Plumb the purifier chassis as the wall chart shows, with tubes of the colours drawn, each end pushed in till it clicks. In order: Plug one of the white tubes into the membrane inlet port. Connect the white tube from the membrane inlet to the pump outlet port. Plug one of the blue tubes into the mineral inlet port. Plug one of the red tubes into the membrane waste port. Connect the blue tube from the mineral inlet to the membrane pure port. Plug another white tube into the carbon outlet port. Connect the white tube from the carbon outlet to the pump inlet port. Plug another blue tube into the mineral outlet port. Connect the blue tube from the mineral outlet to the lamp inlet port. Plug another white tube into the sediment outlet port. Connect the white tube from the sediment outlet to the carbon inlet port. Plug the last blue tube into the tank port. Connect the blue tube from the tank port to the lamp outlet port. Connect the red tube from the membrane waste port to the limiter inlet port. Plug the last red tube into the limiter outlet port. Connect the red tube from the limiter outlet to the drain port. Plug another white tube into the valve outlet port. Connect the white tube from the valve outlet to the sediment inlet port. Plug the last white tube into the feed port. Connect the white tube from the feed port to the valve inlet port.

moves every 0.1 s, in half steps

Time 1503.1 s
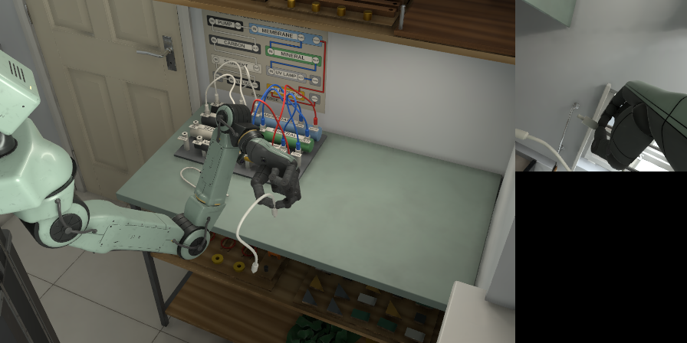C540 R498721480487531406599501486000t523545630i525563631m508554576r487552567e439770507

Rt501513493 B504500524
R497498501 B506500530
R501502503 B507500534
B508500539
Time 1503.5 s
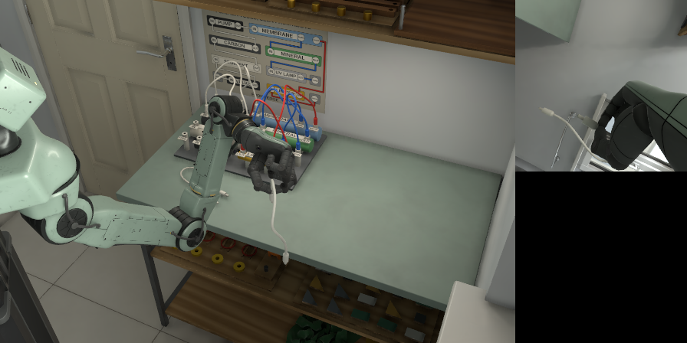C540 R497721493496531405600501496000t523545630i525563631m508554576r487552567e437770514

R499500502 B509500545
B510501550
B510501554
B511501556
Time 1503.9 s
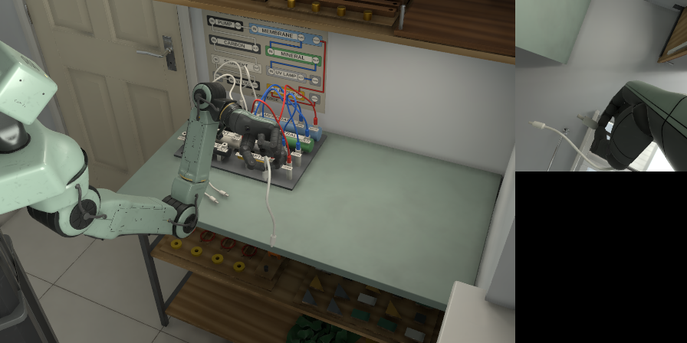C540 R494721515511531405599501511000t523545630i525563631m508554576r487552567e431770525

B512501560
B513501563
B513501565
B513501566
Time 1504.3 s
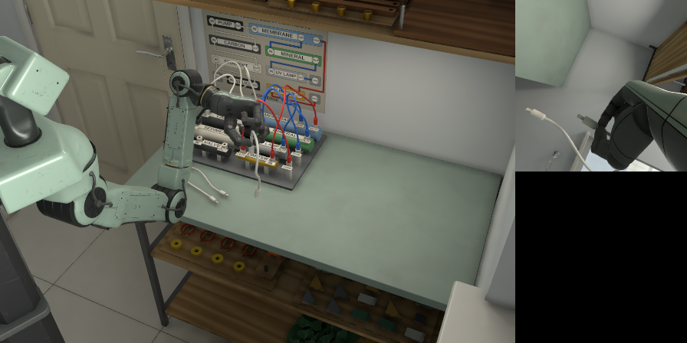C540 R485721541529531409595501530000t523545630i525563631m508554576r487552567e422770539

B513501568
B513501569
B513501568
B514501567
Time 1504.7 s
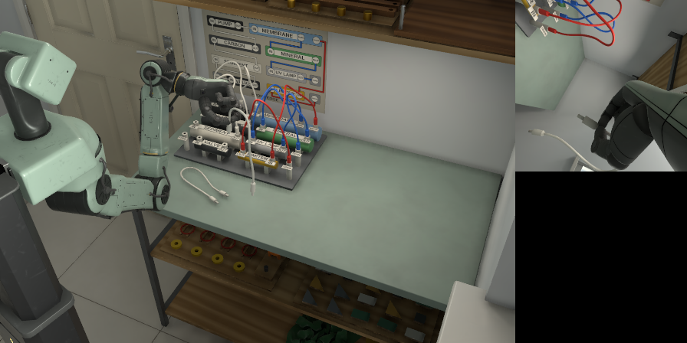C540 R470721567547531417587501550000t523545630i525563631m508554576r487552567e409770551

B513501566
R500500500 B513501565
B512501563
B512501560
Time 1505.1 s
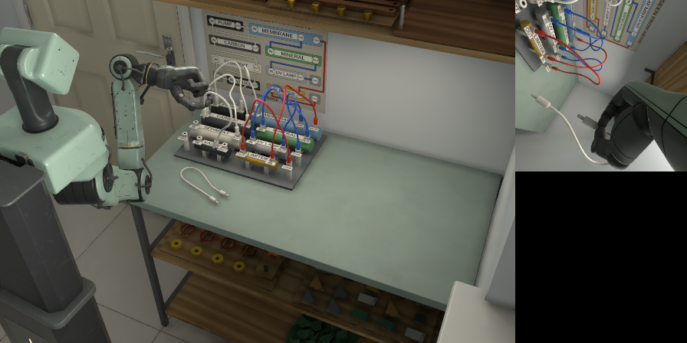C540 R451721587563531428575501566000t523545630i525563631m508554576r487552567e395770560

B511501556
B510501552
B509501548
B509501544
